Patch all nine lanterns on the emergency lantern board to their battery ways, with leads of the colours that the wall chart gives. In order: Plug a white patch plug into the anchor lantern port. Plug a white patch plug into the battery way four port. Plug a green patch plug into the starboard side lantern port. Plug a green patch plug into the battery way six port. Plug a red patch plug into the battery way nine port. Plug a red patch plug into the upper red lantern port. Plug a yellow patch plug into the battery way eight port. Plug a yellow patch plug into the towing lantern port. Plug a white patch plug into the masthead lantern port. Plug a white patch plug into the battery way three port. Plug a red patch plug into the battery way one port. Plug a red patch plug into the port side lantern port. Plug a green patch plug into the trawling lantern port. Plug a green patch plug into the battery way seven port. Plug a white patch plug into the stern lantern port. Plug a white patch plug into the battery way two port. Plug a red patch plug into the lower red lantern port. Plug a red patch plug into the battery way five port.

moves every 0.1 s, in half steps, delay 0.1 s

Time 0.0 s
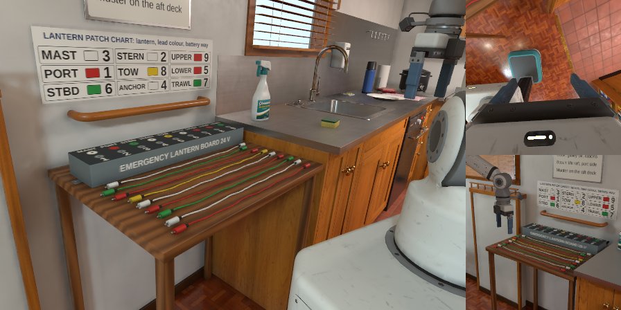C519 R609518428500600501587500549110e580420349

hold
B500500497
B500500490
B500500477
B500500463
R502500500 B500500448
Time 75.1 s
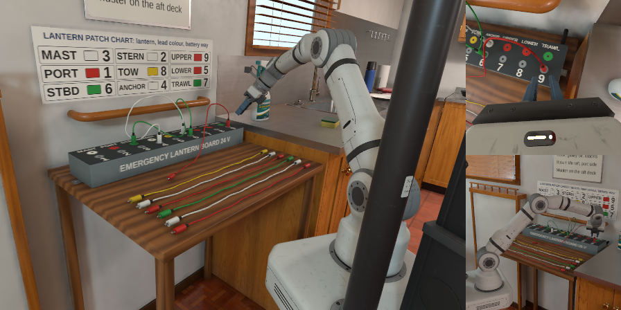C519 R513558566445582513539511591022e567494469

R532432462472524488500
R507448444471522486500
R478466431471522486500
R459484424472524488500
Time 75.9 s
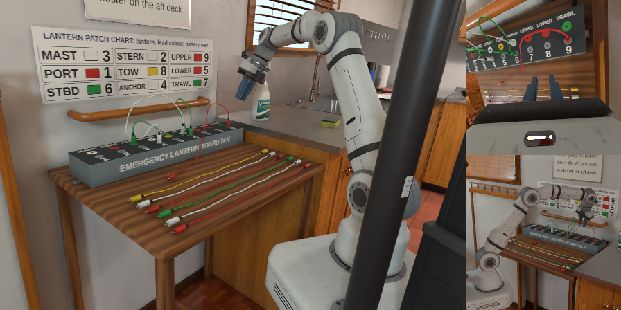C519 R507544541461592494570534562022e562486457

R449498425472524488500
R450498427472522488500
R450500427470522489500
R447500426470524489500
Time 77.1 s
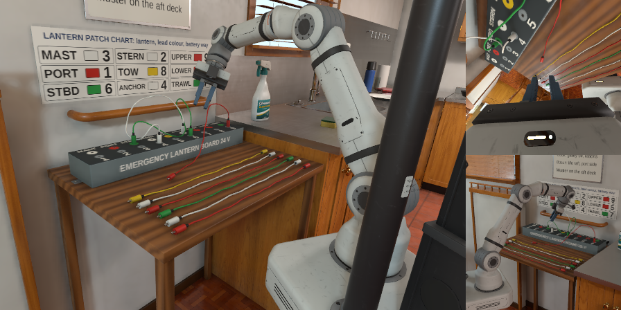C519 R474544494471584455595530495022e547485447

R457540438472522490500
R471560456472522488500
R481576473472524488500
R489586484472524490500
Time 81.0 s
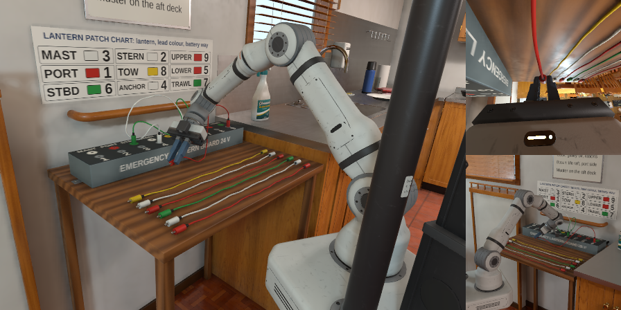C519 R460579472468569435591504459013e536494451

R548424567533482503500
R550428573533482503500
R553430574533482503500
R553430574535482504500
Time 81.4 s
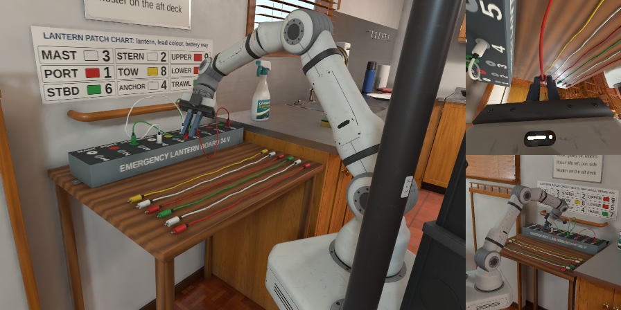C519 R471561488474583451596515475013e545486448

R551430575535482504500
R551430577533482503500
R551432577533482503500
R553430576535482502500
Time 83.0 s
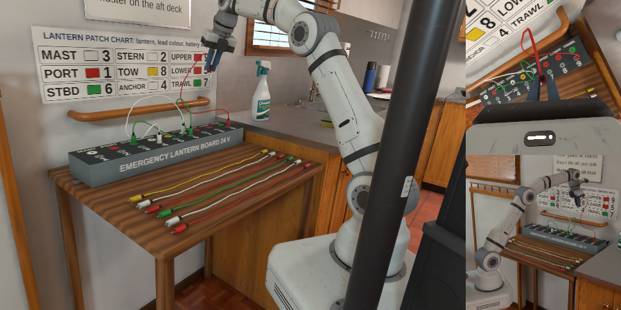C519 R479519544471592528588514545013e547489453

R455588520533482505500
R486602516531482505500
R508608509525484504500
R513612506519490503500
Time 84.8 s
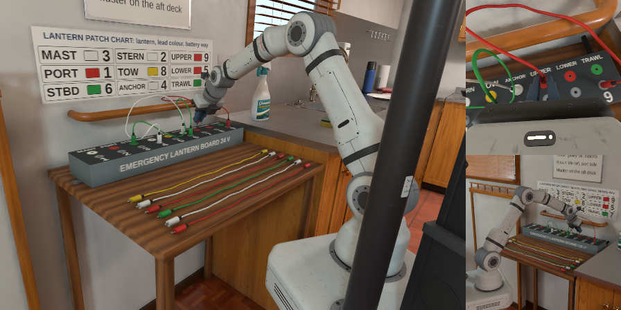C519 R470567551460577550578500563013e546488452

R498512498
R500512498
R500512498
R500512500
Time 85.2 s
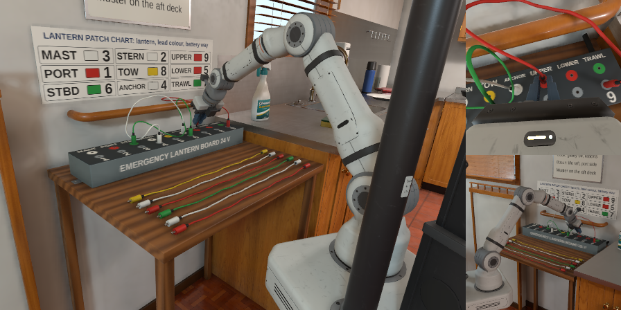C519 R470570550460577550578500563013e545489452

R500512500
R502510500
R502510500
R500510500
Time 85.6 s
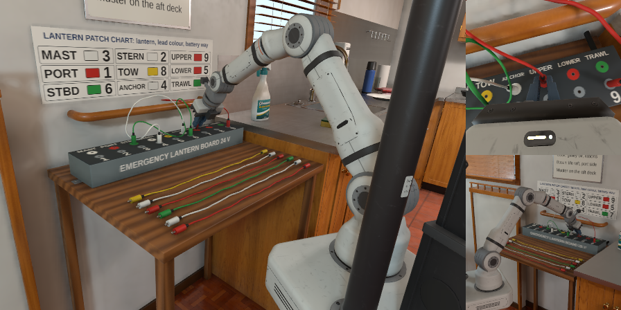C519 R470572550460577550578500563013e545489453

R500512498500500498500
R500514498
R500518498
R500522498
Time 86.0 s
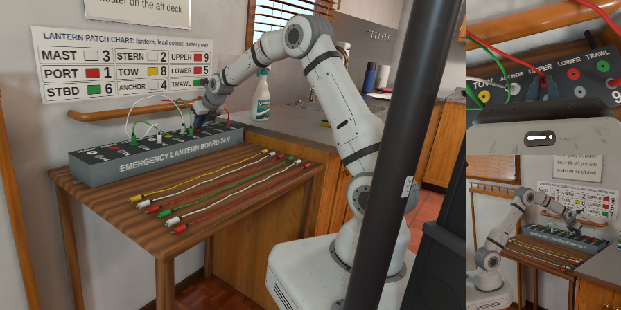C519 R470573550460576551578500562013e544490453

R500524498
R500528498
R500532498
hold
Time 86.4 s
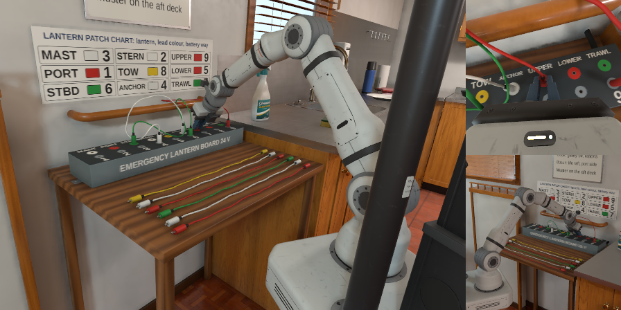C519 R470575550460576551578500562013e544490454

hold
R500512498
R500502498495500497510
R500500498
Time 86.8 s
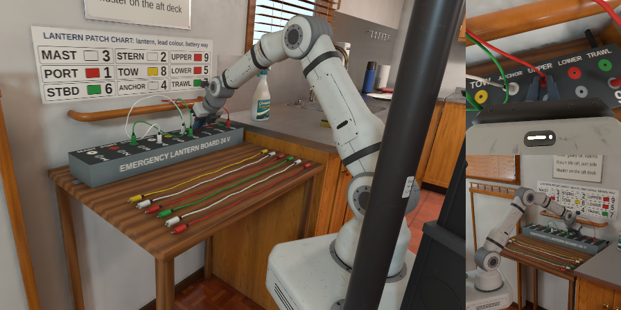C519 R470575550460576551578500562013e544490453

hold
hold
R502496498
R510480488500498498500
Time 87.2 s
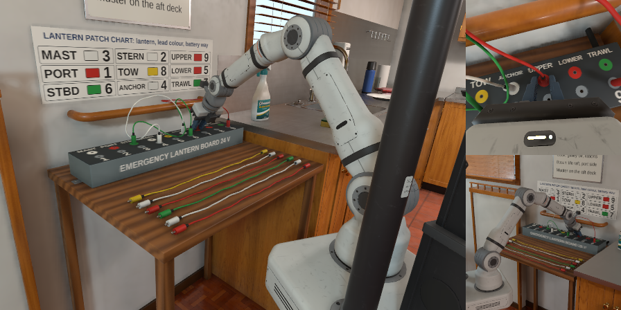C519 R470575550461577550578500562023e544490453

R517462479499496496500
R522452474500488486500
R522454474500480476500
R522454474499478470500
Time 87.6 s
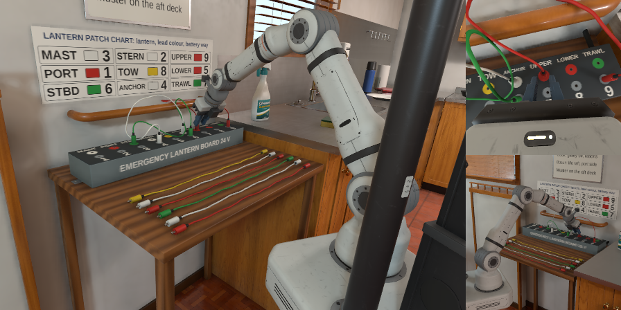C519 R474567546463580547574494567023e548485448

R522452472499478470500
R522450472499476470500
R524452474499476468500
R526454473499476468500
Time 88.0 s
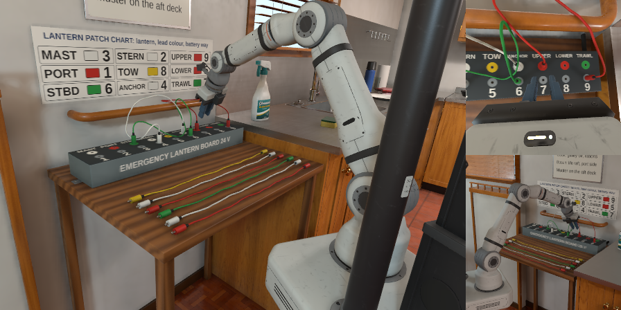C519 R478559541472586542561481577023e549483445

R528456475499476470500
R535458476499476470500
R541464477499476468500
R547472480499476468500
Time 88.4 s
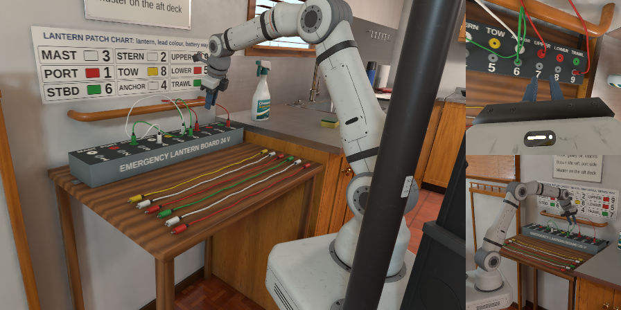C519 R485548535487592538538469587023e551480441

R552478485501476469500
R557488489499476470500
R559496490499478468500
R560502492499478468500
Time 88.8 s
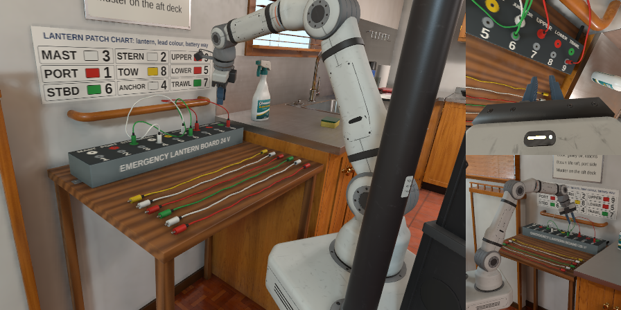C519 R494545532500593537517464592023e553478439

R560506494501476467500
R558514495499476470500
R556520495499476470500
R552526497499476468500
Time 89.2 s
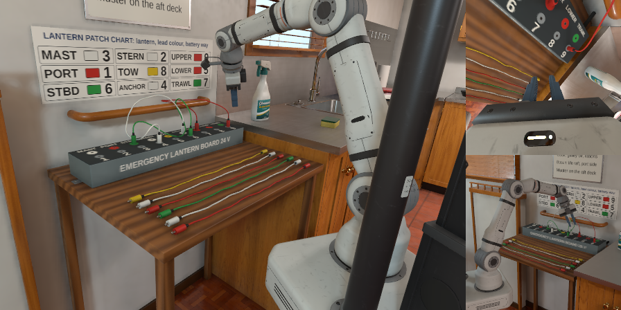C519 R508547531516591538490463592023e556476436

R550530498501476467500
R546536496501476469500
R544538497501476469500
R540542497499478468500
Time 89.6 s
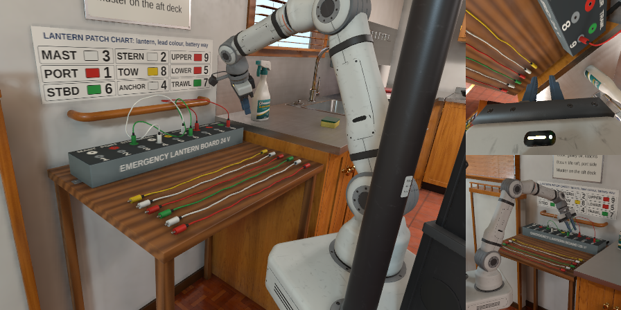C519 R518553530528587541468468589023e557476435

R536546498499478468500
R531550501499476470500
R527552502501476469500
R521554505501476469500
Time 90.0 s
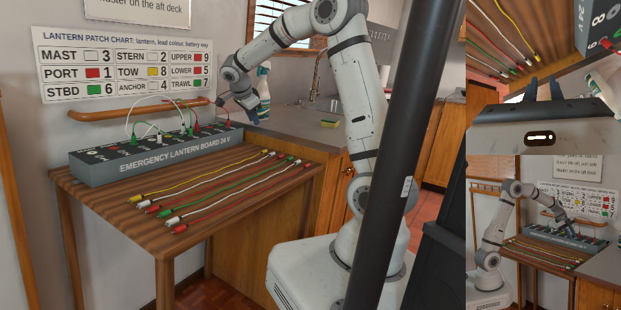C519 R526563530540578548445479581023e554477437

R515556506499476468500
R511556504499476470500
R509556505499478472500
R509554507501484480500
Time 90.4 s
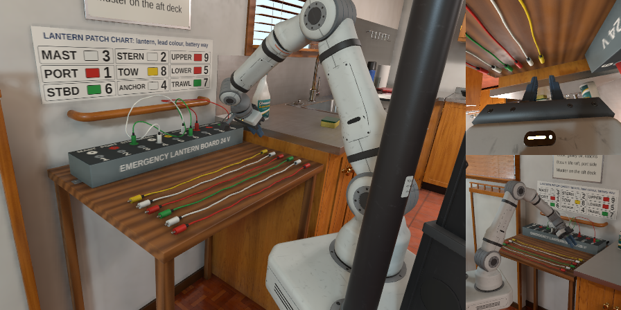C519 R529576531548568555428494570023e549481442

R507550507500490488500
R505532503
R502512500
R500500500500500500500
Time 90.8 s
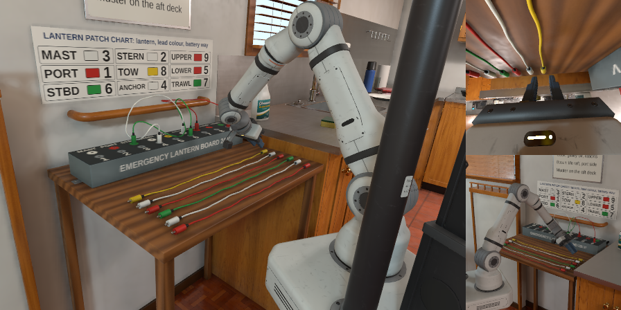C519 R530584532550564558424500565023e546484445

hold
R503500504
R512502514
R523508529
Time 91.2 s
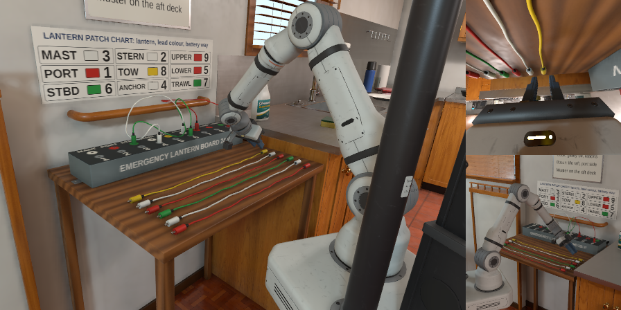C519 R531584533550564558424500565023e546484446

R528516536
R528522534
R520526525
R515528516
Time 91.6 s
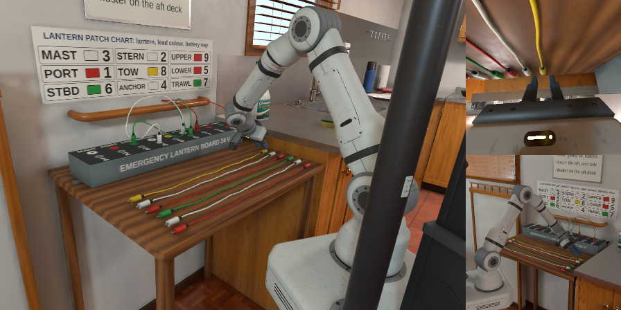C519 R536587539550565558424500565023e547486450

R508526509
R503520504
R502512500
hold
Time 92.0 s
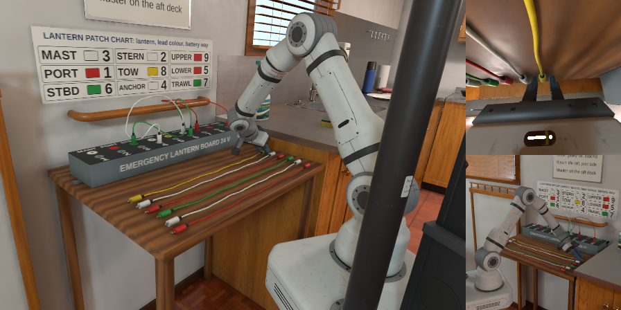C519 R538593541550564558424500565023e546489453

hold
R500502500500500498483
hold
hold
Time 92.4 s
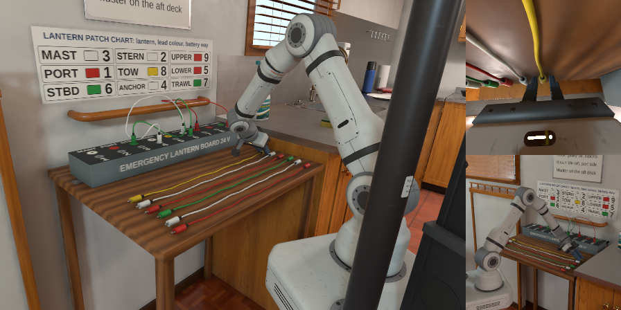C519 R538593541550564559424500565022e546489454

hold
R504502497500500500500
hold
hold
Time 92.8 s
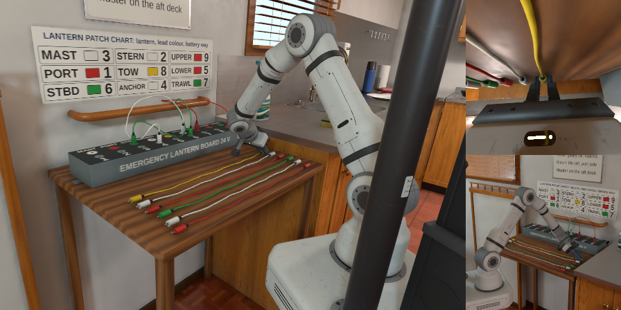C519 R538593541550564559424500565013e546489453

hold
R502478500498502502500
R500456500499504504500
R498438500496508515500
R496434501494514523500
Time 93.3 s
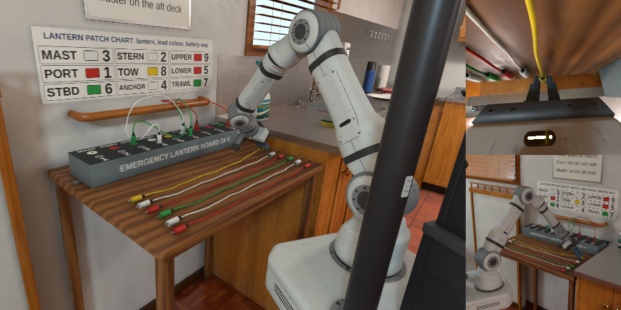C519 R538587541549566557425499566013e548487452

R494430501493518530500
R490430502491520532500
R487430504491520534500
R485430505491520534500
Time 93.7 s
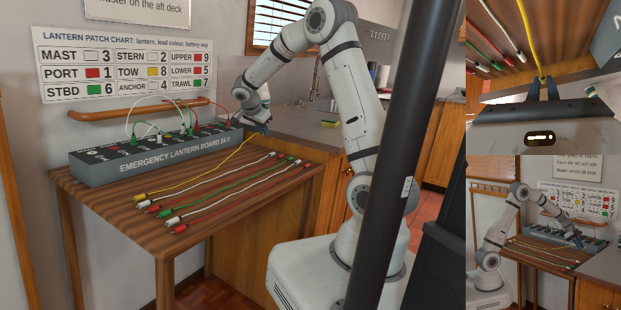C519 R536571542539580546438486577013e556480445

R481430505491520532500
R481430505491520532500
R479432508493518532500
R481432505493518532500
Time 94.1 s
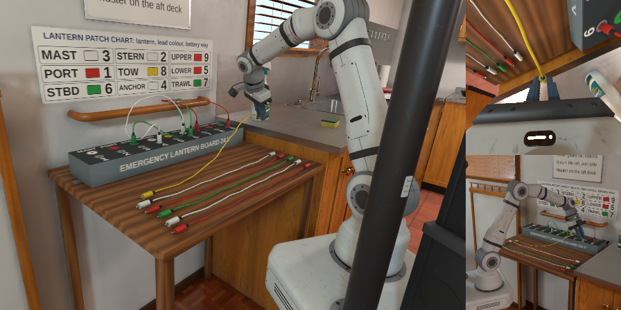C519 R531556543524590537454478586013e560478443

R477432506491520534500
R473434508491520534500
R465438512491520532500
R458446513491520532500
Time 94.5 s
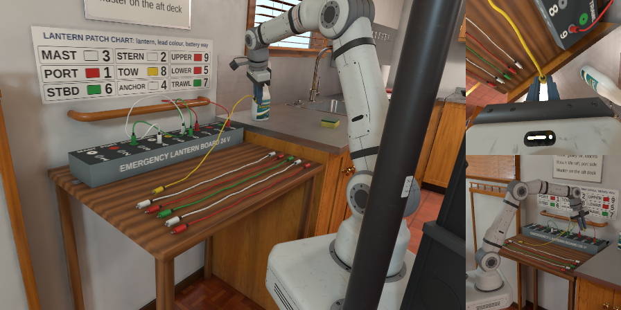C519 R526542545507596529472474593013e562478444

R446460517491520532500
R438472520493518534500
R433486523493518534500
R431494524491520534500
